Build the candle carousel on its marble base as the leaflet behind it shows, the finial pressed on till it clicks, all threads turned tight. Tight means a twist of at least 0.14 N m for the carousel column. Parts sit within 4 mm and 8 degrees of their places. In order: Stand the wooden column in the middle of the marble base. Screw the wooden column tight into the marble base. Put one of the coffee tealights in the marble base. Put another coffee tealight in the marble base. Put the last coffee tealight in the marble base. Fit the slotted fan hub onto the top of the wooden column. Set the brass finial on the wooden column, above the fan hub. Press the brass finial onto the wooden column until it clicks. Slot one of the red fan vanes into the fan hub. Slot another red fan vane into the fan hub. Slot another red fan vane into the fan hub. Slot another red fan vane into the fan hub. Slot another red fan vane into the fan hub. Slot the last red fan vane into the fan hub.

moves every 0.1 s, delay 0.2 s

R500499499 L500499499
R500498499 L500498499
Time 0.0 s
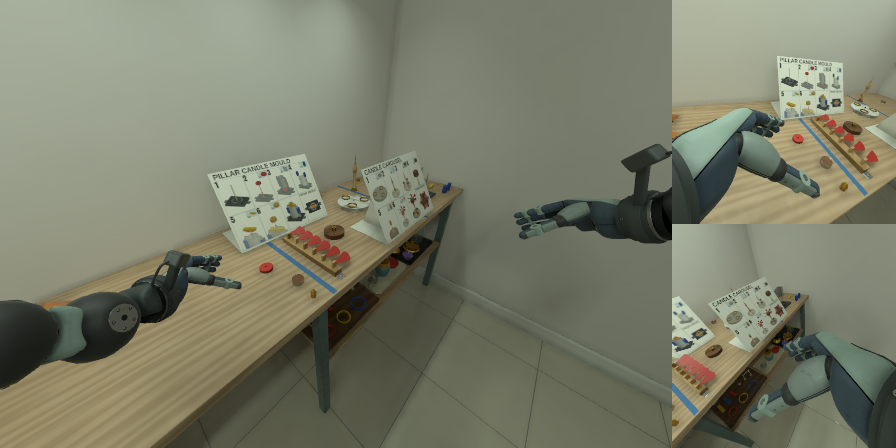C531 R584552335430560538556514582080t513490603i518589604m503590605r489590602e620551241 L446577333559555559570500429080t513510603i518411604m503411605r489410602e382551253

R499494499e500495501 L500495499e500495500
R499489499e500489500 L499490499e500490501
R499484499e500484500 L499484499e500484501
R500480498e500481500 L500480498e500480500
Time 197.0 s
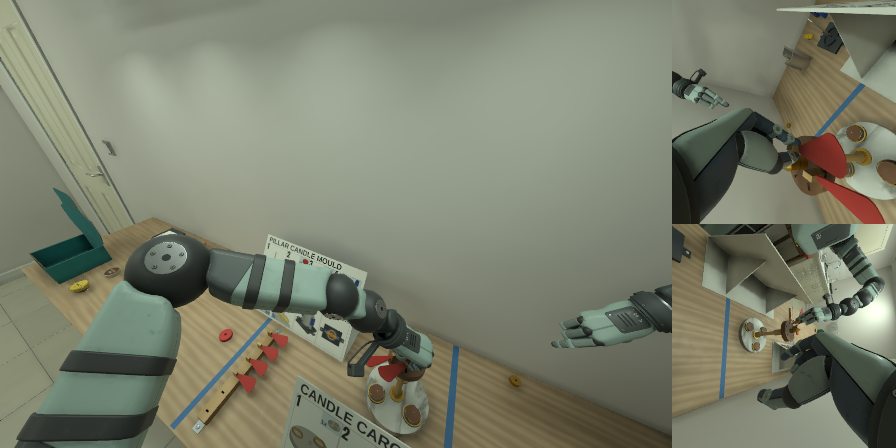C531 R617607315492593536402499480033t513507604i513571605m505536562r491534555e615544244 L540624316511595529406500534000t511470604i522460605m506462553r492464547e449548302

hold
hold
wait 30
L499499499500497499500
L499499499499494498500
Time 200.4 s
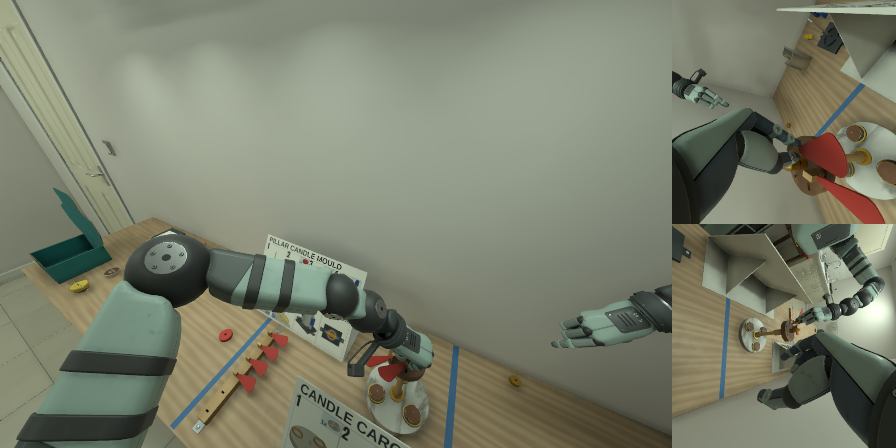C531 R617607315492593536402499480033t513507604i513571605m505536562r491534555e615544244 L540624316511595529406500534000t511471604i522460605m506462553r492464547e449548302

L498499499499490496500
L498499499499487495500
L499498499498485494500
L499499499498484493500e494507503
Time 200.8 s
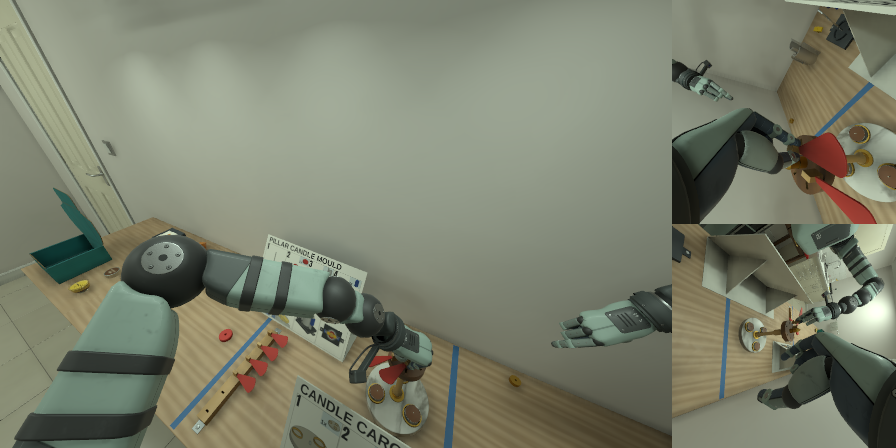C531 R617607315492593536402499480033t513507604i513571605m505536562r491534555e615544244 L540624316512595529403505522000t511471604i522460605m506462553r492464547e447549302

L498499500498483493500
L498499500498483493500
L499498500498484493500
L499499499498484494500
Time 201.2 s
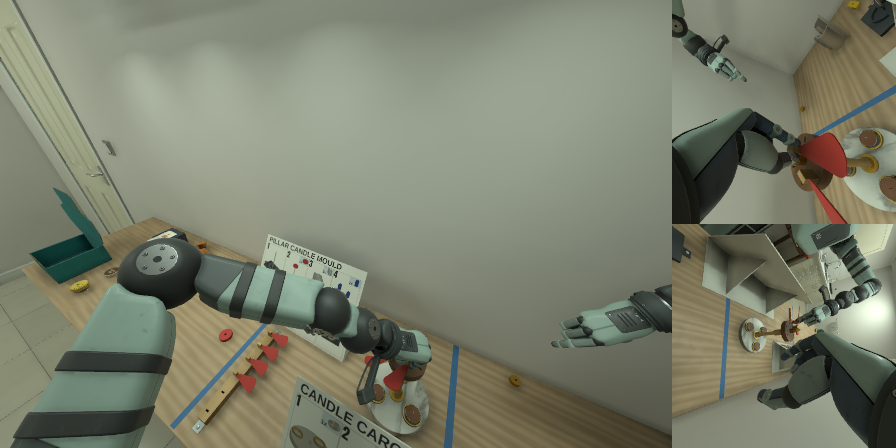C531 R617607315492593536402499480033t513507604i513571605m505536562r491534555e615544244 L540624316514595529401515498000t511471604i522460605m506462553r492464547e445551303

L499499499498483494500
L499499499498483493500
L499499499499485494500e507503502
L498499500499487495500
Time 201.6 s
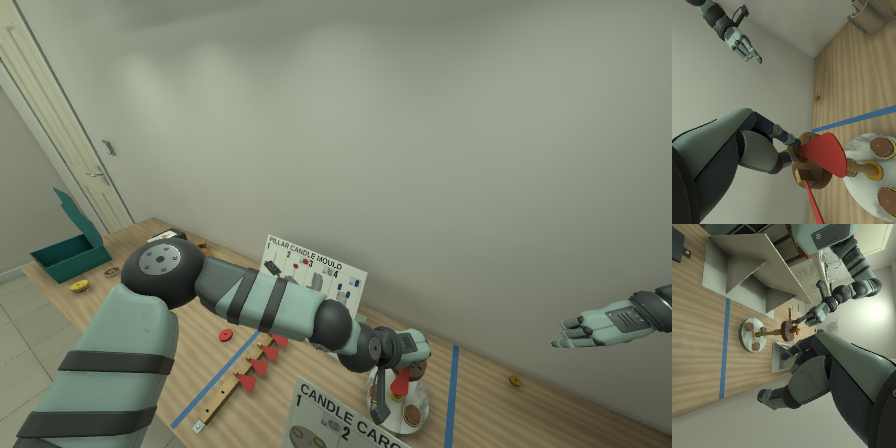C531 R617607315492593536402499480033t513507604i513571605m505536562r491534555e615544244 L540623316516594530406524474000t511471604i522460605m506462553r492464547e446551303

L499499500499490496500
L499500499499493497500
L499500498499496499500
L498500499500498500500
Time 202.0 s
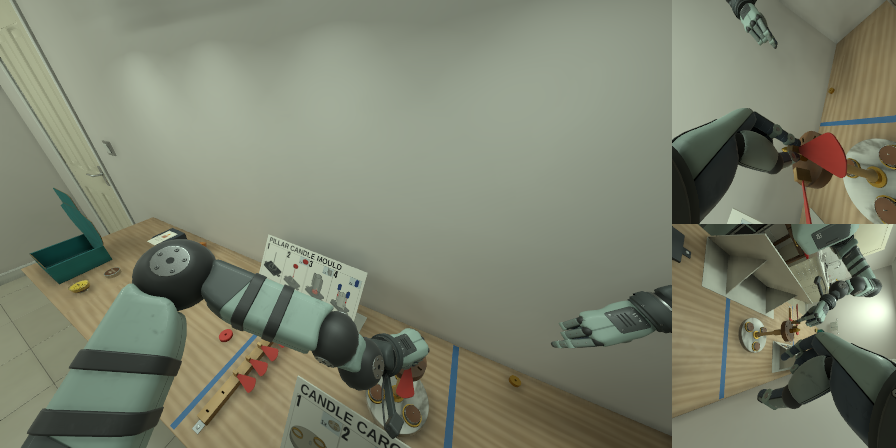C531 R617607315492593536402499480033t513507604i513571605m505536562r491534555e615544244 L540624317517593531413529460000t511471604i522460605m506462553r492464547e449551304

hold
L499500499
L499500499
L499501499
hold
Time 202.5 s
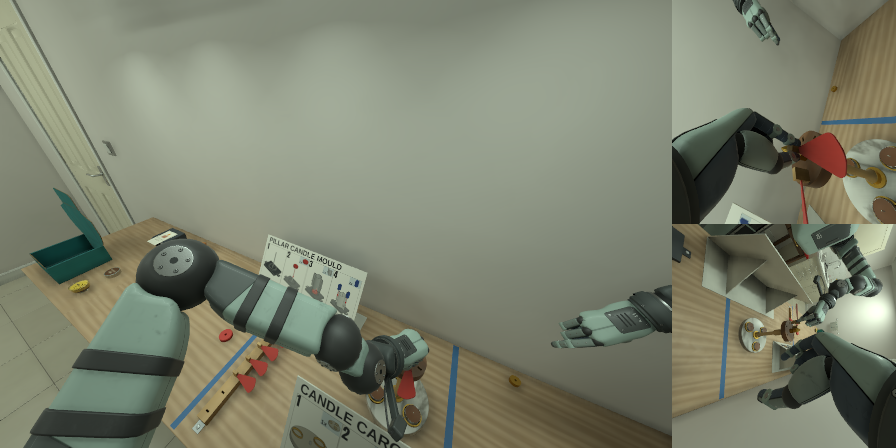C531 R617607315492593536402499480033t513507604i513571605m505536562r491534555e615544244 L540624317516593531414529458000t511471604i522460605m506462553r492464547e450551303

hold
hold
L498501499
L498504499
L498505499
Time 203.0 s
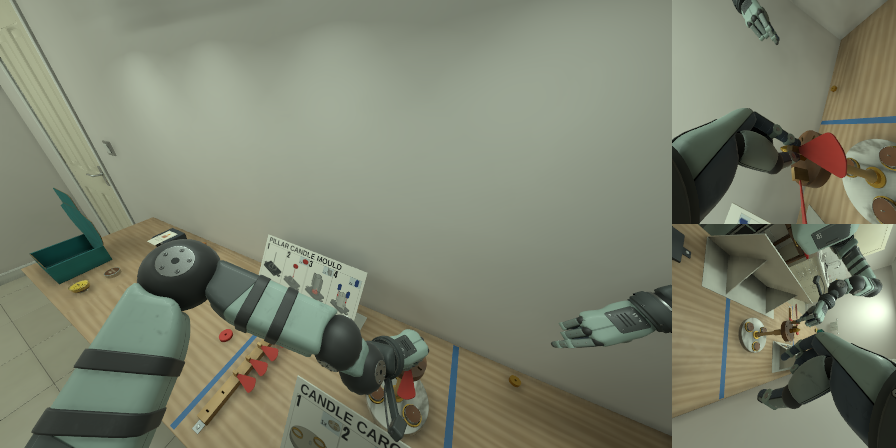C531 R617607315492593536402499480033t513507604i513571605m505536562r491534555e615544244 L540624317516593531414529458000t511471604i522460605m506462553r492464547e450551304

L498504499
L499502499
L499502499
hold
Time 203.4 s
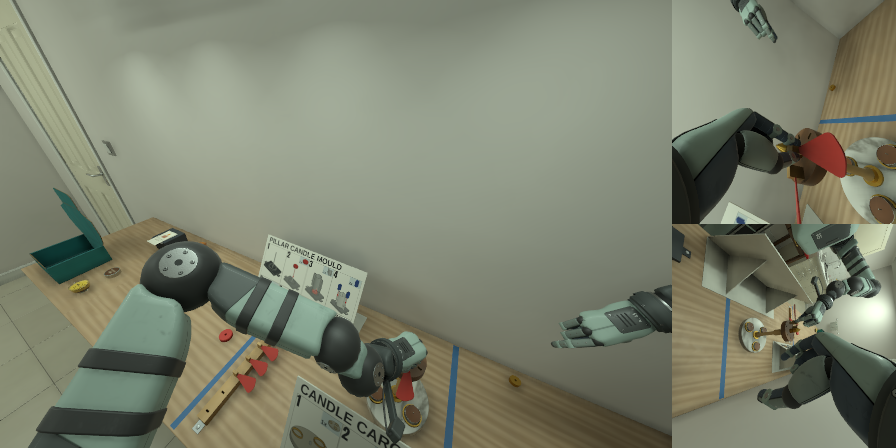C531 R617607315492593536402499480033t513507604i513571605m505536562r491534555e615544244 L539626317516594531414529458000t511471604i522460605m506462553r492464547e450553304

L499501499
hold
hold
hold
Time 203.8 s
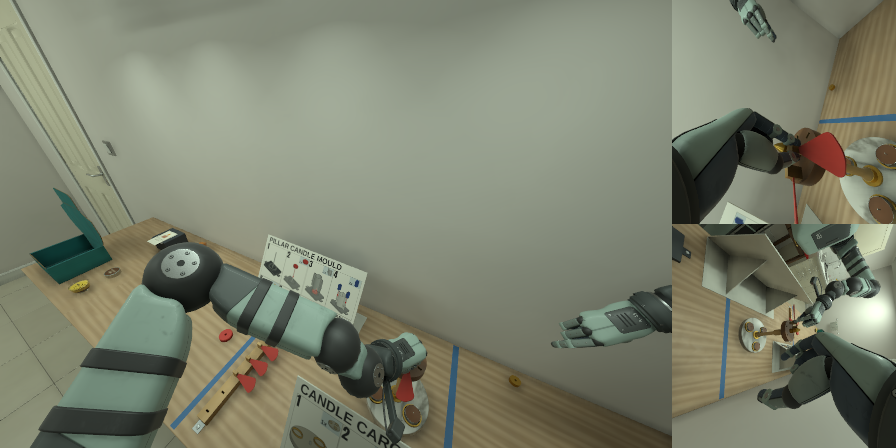C531 R617607315492593536402499480033t513507604i513571605m505536562r491534555e615544244 L539627317516594531414529458000t511471604i522460605m506462553r492464547e450553304

L499502498
L498505498500501500500
L498506499
L499505499501501500500
hold
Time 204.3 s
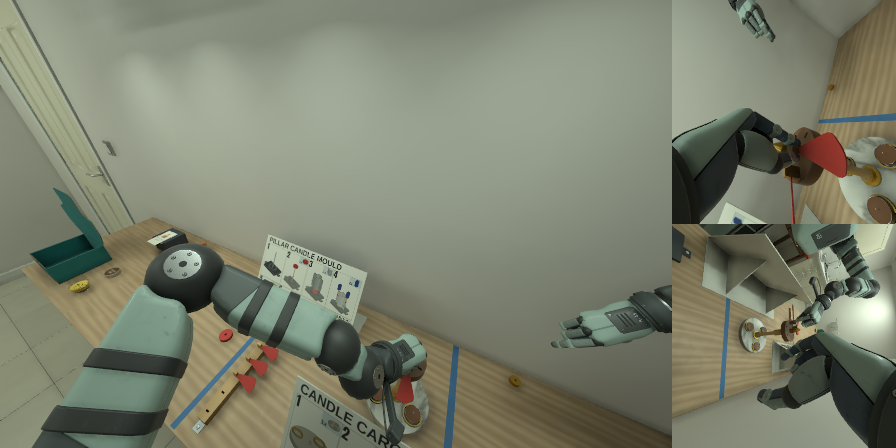C531 R617607315492593536402499480033t513507604i513571605m505536562r491534555e615544244 L539628317516594531414529459000t511471604i522460605m506462553r492464547e450554305

L499501499500501500500
L497500500500506500500
L496500501500511500500
L494500502500515499500
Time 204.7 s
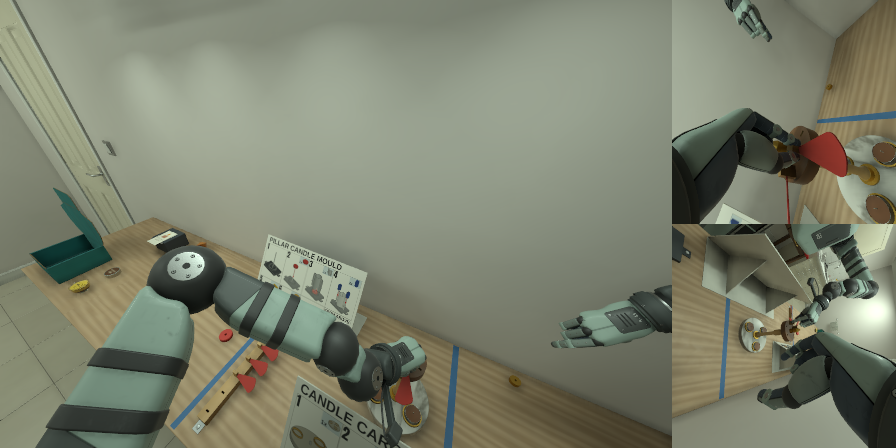C531 R617607315492593536402499480033t513507604i513571605m505536562r491534555e615544245 L539630317517593532413529461000t511471604i522460605m506462553r492464547e449555305

L493499502500518499500
L493499503500519499500
L495499503501519500500e482511501
L495499503501519500500
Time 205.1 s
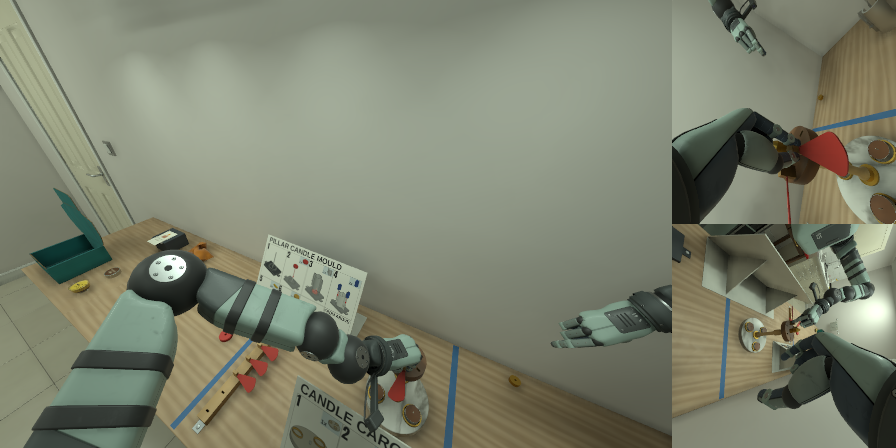C531 R617607315492593536402499480033t513507604i513571605m505536562r491534555e615544244 L538630317524593527406529481000t511471604i522460605m506462553r492464547e439558306

L495499503500519500500
L495499504500519499500
L495499504500518499500
L495499504500518500500
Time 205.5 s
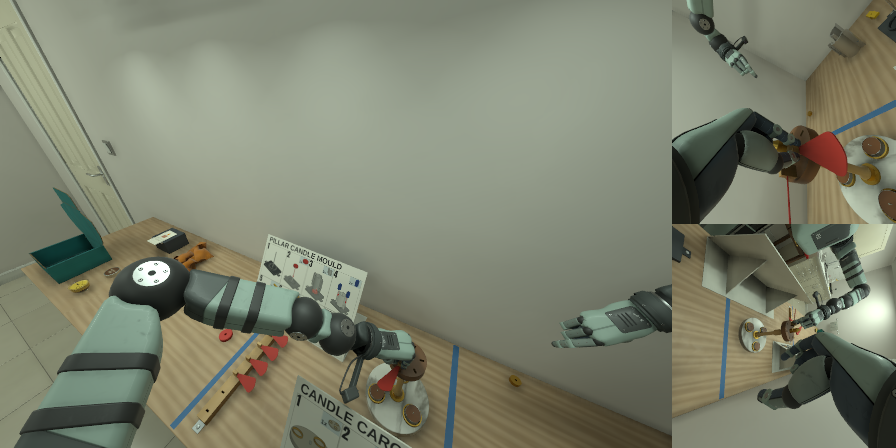C531 R617607315492593536402499480033t513507604i513571605m505536562r491534555e615544244 L536629319529593521404529504000t511471604i522460605m506462553r492464547e435561306

L496500503500518500500
L497500503500519500500
L497499504500519500500
L497499505500519500500
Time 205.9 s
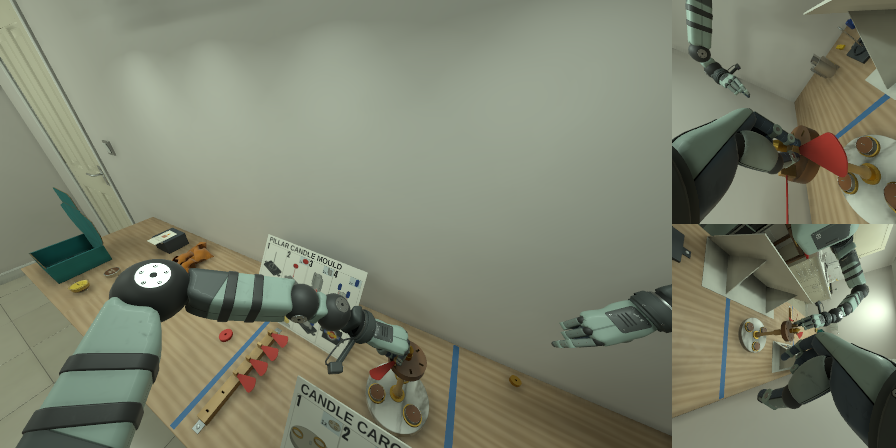C531 R617607315492593536402499480033t513507604i513571605m505536562r491534555e615544244 L535629320534593512409529529000t511471604i522460605m506462553r492464547e435562306

L497500505500519500500
L497500504500518500500
L498499504500518500500
L498500504500519500500
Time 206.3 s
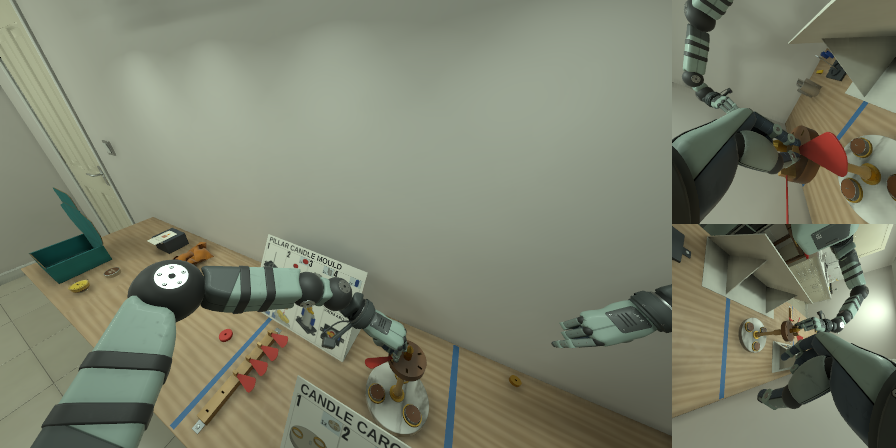C531 R617607315492593536402499480033t513507604i513571605m505536562r491534555e615544244 L534629323536593501422530555000t511471604i522460605m506462553r492464547e442563307

L498500505500518500500
L499500504501517500500
L499500503501514500500
L499500502500510500500
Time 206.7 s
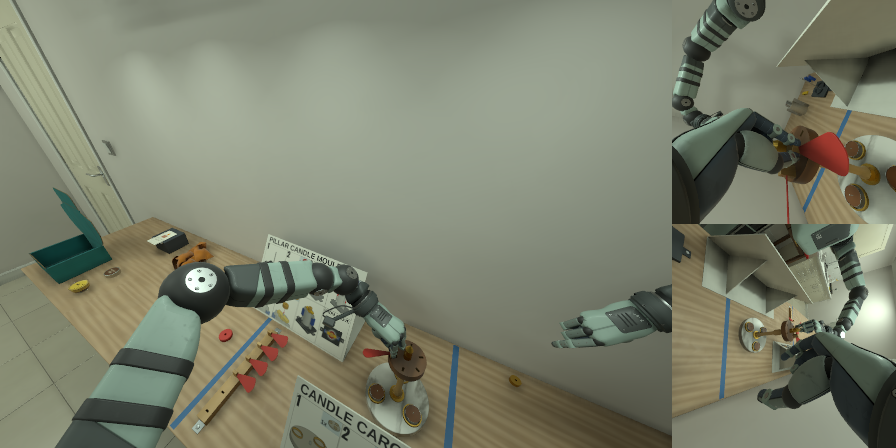C531 R617607315492593536402499480033t513507604i513571605m505536562r491534555e615544244 L534629325536593492439530573000t511471604i522460605m506462553r492464547e451566308

L498499501500507500500
L498499500
hold
hold
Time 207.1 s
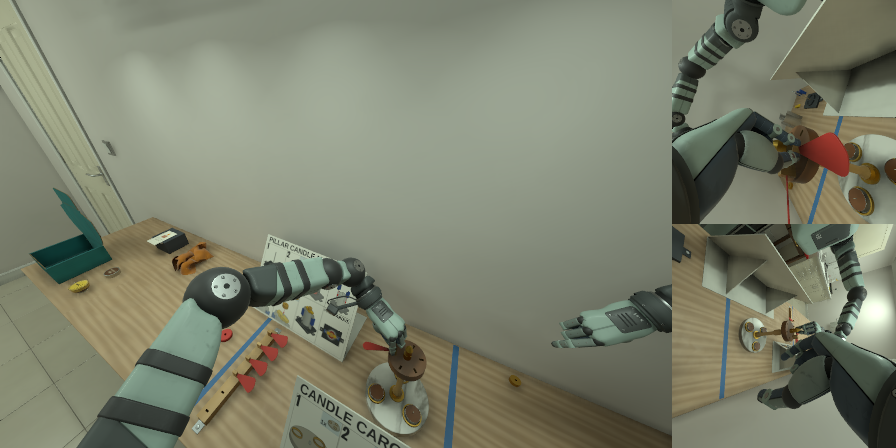C531 R617607315492593536402499480033t513507604i513571605m505536562r491534555e615544244 L534629325534593487449530581000t511471604i522460605m506462553r492464547e455568308

L498500499t505493498i494507497
L498501499t502498499i496503499
L498500499t501500500i501500500
L499499499500500500500t502501500
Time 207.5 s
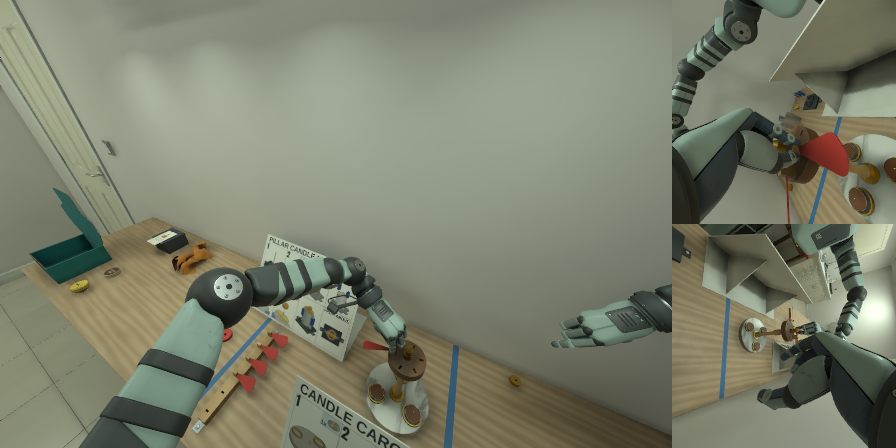C531 R617607315492593536402499480033t513507604i513571605m505536562r491534555e615543244 L534630326534593487450529581000t510471604i520459605m506462553r492464547e456568308

Li503500500
Lt502501500i502499500
Lt502503500i499495501m500501503r500501502
Lt503507500i495486500m500500505r500501504
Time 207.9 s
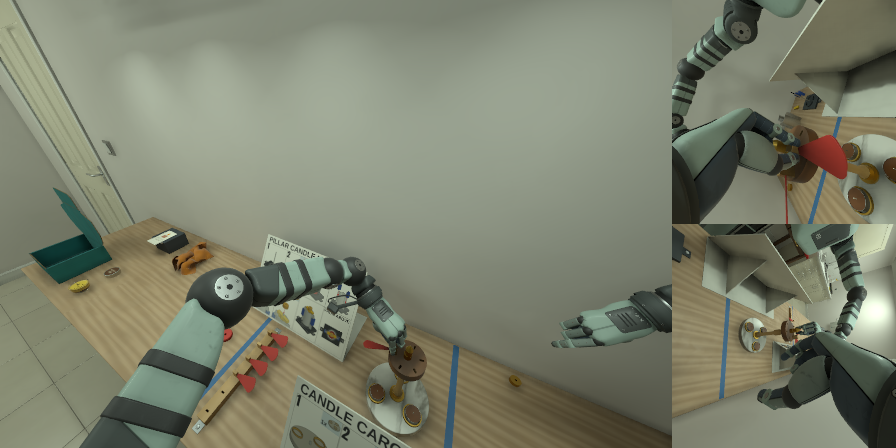C531 R617607315492593536402499480033t513507604i513571605m505536562r491534555e615544244 L534630326534593487450529581000t509472604i522459605m506462553r492464547e456568308

Lt503512500i490479499m500500506r500501504
Lt502511500m500500505r500501505
Lt501505500i496492499m500500504r500501505
Lt500499500i498500500m500501504
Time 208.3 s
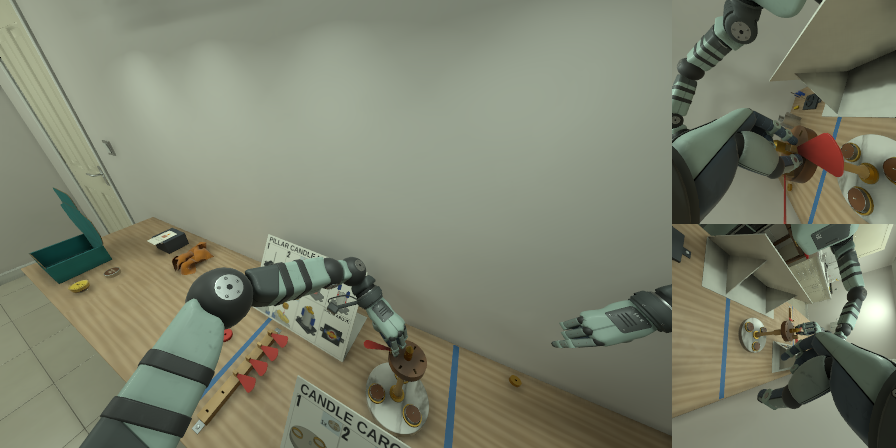C531 R617607315492593536402499480033t513507604i513571605m505536562r491534555e615544244 L534630326534593487450529581014t513481604i516445605m506463558r492465551e456568308

hold
Lt499497500
Lt500497500
Lt500497500
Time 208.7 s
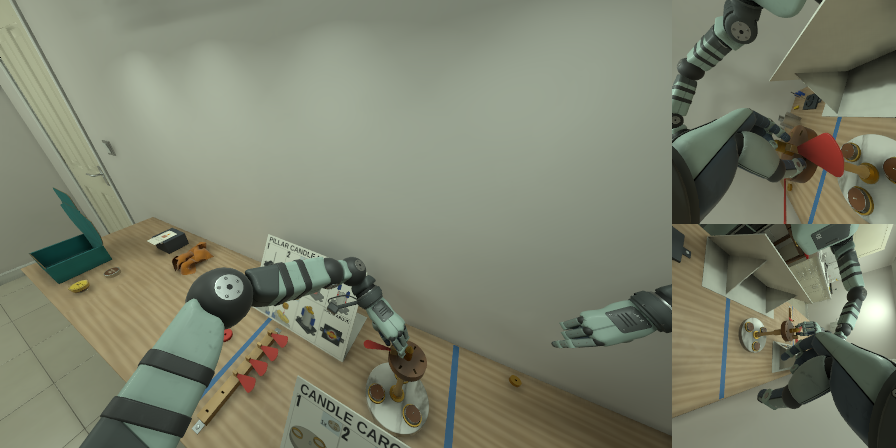C531 R617607315492593536402499480033t513507604i513571605m505536562r491534555e615544244 L534630326534593487450529581017t513482604i513441605m506464562r492466555e456568308

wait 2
L497489499t500504500i500496500
L492480500500498500500
L477478503502491501500
L461482506503482503500
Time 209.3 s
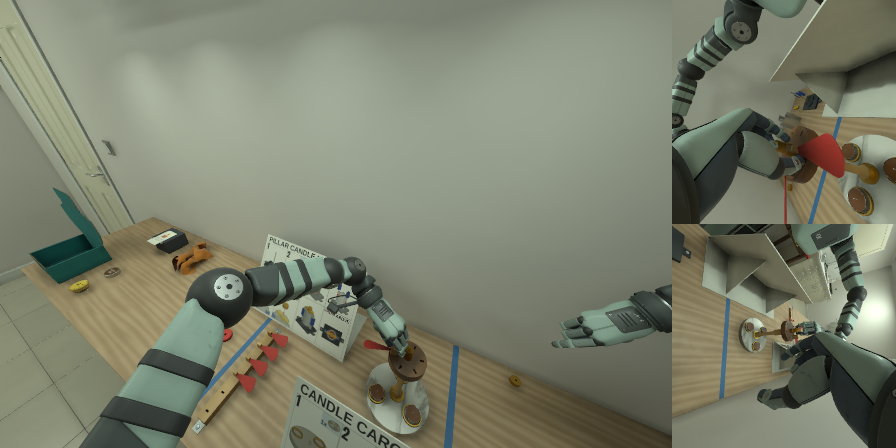C531 R617607315492593536402499480033t513507604i513571605m505536562r491534555e615544244 L534628325534593487450529581014t513480604i513441605m506464562r492466555e456567308

L445486508504474504500e435473487
L438492507505469504500e429478480
L436498506505466504500
L439504505505465505500
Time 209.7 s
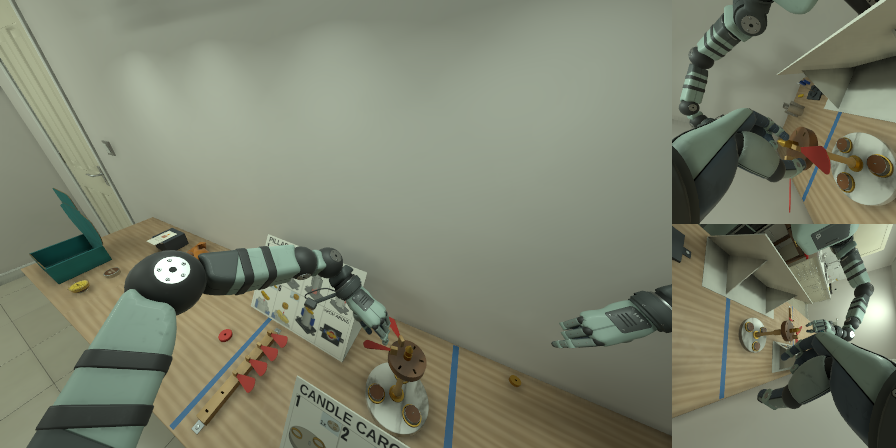C531 R617607315492593536402499480033t513507604i513571605m505536562r491534555e615543244 L517621329531595501427523565020t513483604i513438605m506464562r492466555e429554302

L441510504504465505500
L444513503503465505500
L445518503503465505500
L445522502503465505500e463512472
